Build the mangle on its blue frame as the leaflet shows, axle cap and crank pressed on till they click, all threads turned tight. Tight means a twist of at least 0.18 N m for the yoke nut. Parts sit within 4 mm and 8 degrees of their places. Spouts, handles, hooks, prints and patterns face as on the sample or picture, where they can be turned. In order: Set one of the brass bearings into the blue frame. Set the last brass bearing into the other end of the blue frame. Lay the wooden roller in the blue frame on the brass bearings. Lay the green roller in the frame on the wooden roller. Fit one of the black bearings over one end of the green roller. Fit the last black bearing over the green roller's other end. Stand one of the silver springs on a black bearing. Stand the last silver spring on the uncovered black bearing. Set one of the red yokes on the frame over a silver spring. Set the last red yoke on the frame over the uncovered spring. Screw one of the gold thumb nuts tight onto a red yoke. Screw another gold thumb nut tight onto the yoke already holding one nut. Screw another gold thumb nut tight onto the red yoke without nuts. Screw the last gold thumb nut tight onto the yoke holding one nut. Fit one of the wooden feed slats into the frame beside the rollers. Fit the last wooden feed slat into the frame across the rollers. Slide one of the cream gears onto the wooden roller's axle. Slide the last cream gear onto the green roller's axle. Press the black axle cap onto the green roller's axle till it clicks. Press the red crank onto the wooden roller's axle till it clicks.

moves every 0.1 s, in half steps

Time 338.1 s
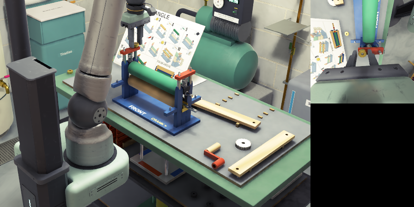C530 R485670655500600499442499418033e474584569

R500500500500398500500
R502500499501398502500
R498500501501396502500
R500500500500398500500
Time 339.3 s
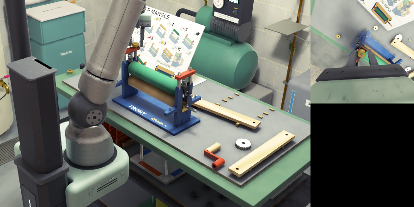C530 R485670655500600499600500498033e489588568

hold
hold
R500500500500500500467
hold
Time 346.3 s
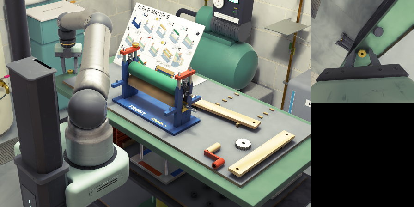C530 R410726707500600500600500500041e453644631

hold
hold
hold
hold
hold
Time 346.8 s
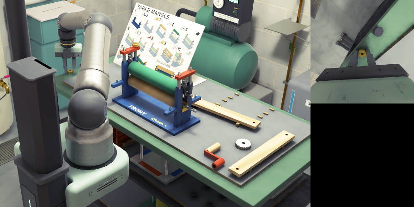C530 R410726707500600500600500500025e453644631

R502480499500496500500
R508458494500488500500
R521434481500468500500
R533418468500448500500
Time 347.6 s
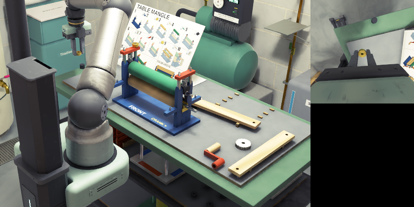C530 R424696693500600501576499565025e471623619

R559424442497432500500
R562430440497434500500
R565436437500432500500
R567442433500432500500e567460431
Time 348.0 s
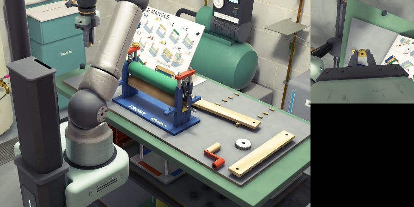C530 R439681680500600501534499594025e485611606

R570446431497434500500e566468429
R572452430497432500500e564474426
R573458428500432500500e566480422
R576464426500432500500e566488419
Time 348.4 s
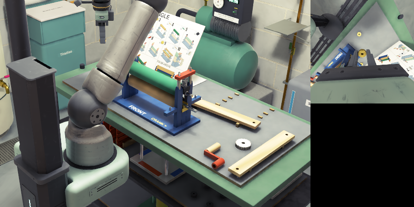C530 R455671664500600501482499598025e500604589

R578470425497432500500e566496419
R575476427497436500500e564506423
R567484436500444500500e560514431
R557490447500452500500
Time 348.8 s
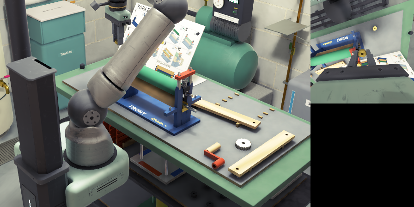C530 R470666649500600501440499580025e514605572

R541494462498466501500
R525498477497480500500
R511500488499490498500
hold
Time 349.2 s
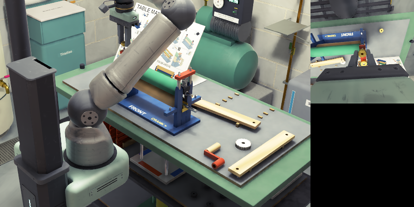C530 R475665644500600500429500571025e520607566

hold
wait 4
R500502500
R498506501
R498510501
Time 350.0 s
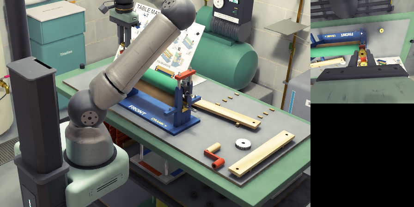C530 R475666645500600500429500571025e520607566

R498510501
R500510500
R500512500
R500512500
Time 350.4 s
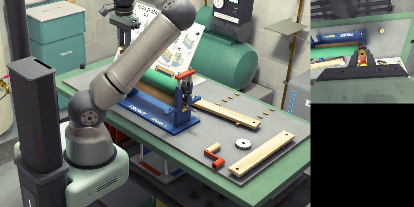C530 R475669645500600500429500571025e520608566

R500510500
R500506500
R500500500
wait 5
R500500500502544499500
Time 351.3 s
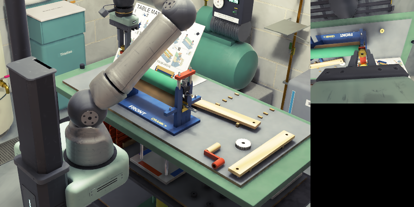C530 R475669645500600500429500571025e520608566

R500500500502590499500
R500500500500606500500
R500500500500606500500e444452481
R500500500502606499500
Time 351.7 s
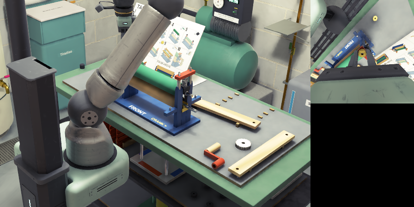C530 R475669645500600500496500600025e509598562

R500500500502606499500
R500500500500606500500e437460489
R500500500502606499500
R500500500502606499500
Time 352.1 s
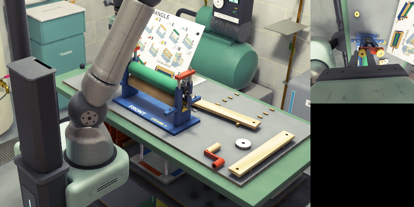C530 R475669645500600500570500571025e495588559

R500500500502606499500
R500500500502604499500e446480497
R500500500502604499500
R500500500502606499500
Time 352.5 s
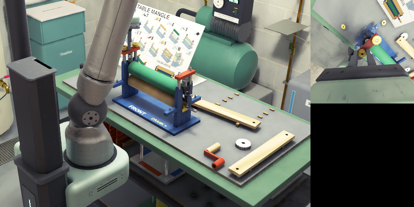C530 R475669645500600500600500498025e482584559

R500500500502606499500
R500500500502606499500
R500500500502606499500
R500500500503606500500e484496500
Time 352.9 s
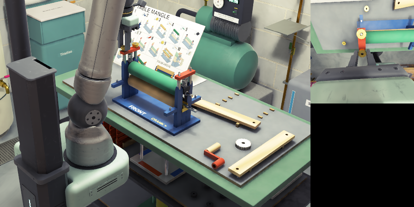C530 R475669645500600500567500426025e474582559

R500500500503606500500
R500500500503604500500
R500500500503606500500
R500500500503606500500
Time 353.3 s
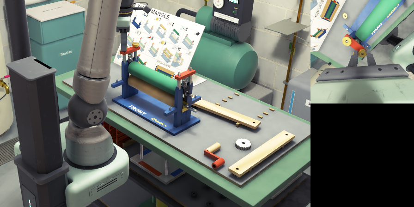C530 R475669645500600500492500400025e471581559

R500500500503606500500
R500500500503606500500
R500500500503606500500
R500500500502606499500
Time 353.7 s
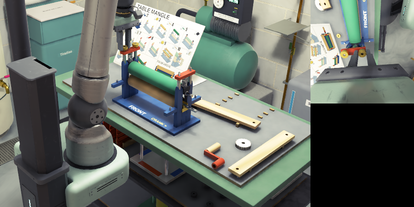C530 R475670645500600500422500438025e469581560

R500500500502598499500
R500500500502560499500
R500500500502520499500
R500500500502504499500
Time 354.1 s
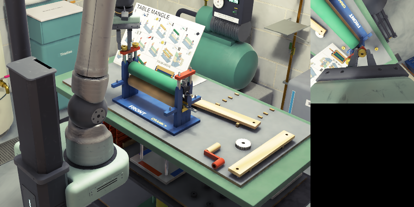C530 R475670645500600500402500480025e467581560

hold
R500500500502500499510
R500500500502500499509
hold
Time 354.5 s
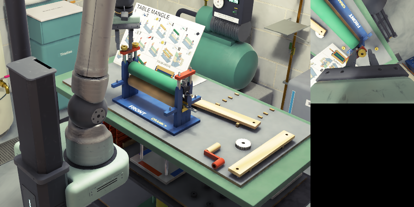C530 R475670645500600500402500481034e467581560

hold
R500500500500492500500
R500500500500454500500
R500500500500412500500e512502498
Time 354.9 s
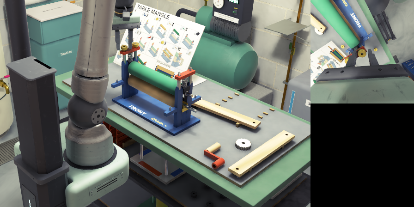C530 R475670645500600500406500466034e467580559

R502500499500394500500
R503500500500392500500
R500500500499392498500
R500500500499390498500
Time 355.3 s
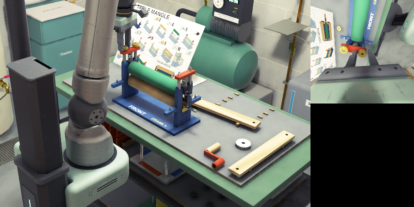C530 R475669645501600500461501408034e470581559

R500500500500390500500e517502499
R500500500500392500500
R500502500500392500500
R498502501500390500500
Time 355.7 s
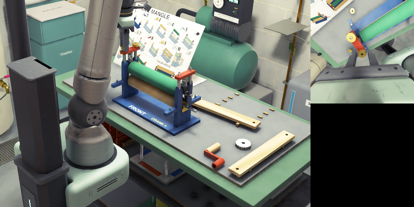C530 R475670645500600501532501405034e473581559

R500500500499390498500e526506500
R502498499499392498500
R500500500500392500500
R498500501500390500500e538510500
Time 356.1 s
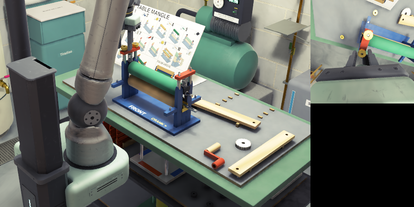C530 R475670645500600501596500471034e478582558

R500500500499390498500
R503500500499392498500
R500500500500392500500e558522502
R500500500500392500500
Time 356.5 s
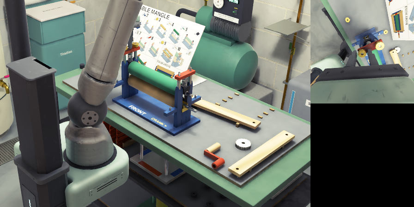C530 R475669645500600501585499552034e490586559

R502502499499392498500
R498502501499392498500e569538509
R500500500500392500500
R500500500500392500500
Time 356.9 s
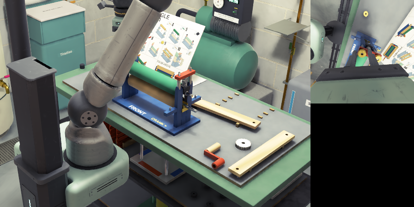C530 R475670645500600501519499598034e504594560

R499500498499392498500
R500502500499392498500
R500500500500392500500e560556524
R500500500500392500500
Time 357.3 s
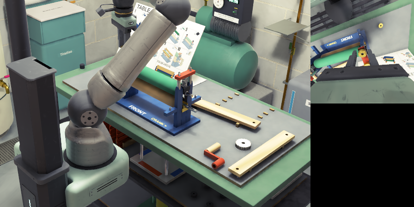C530 R475669645500600501439500580034e518605565

R500502500499392498500
R498500501499392498500
R500500500500392500500e538560528
R502502499500398500500
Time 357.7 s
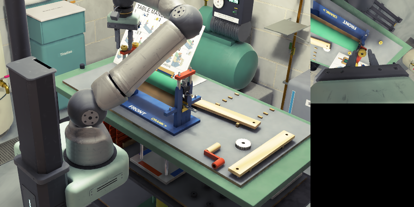C530 R475669645500600501400500508034e527618571

R500502500499438498500
R498500501499480498500
hold
hold
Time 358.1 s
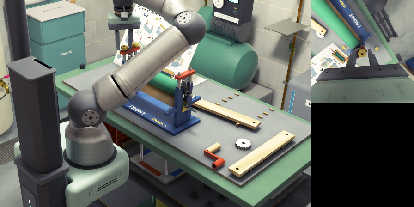C530 R475670645501600501402501480034e529621573

R500500500500500500466
hold
hold
hold
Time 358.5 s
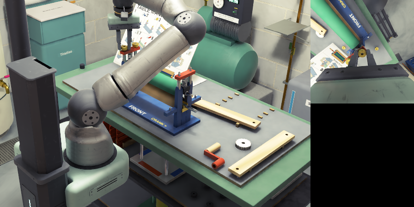C530 R475670645501600501402501480025e529621573

R500500500500526500500
R500500500501570502500
R500500500501600502500e473454476
R500500500501608502500
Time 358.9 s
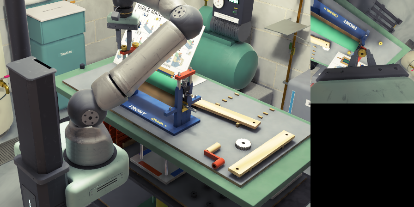C530 R475670645501600500403501526025e525615570

R500500500501608502500
R500500500501608502500
R500500500501608502500e454448475
R500500500503610500500
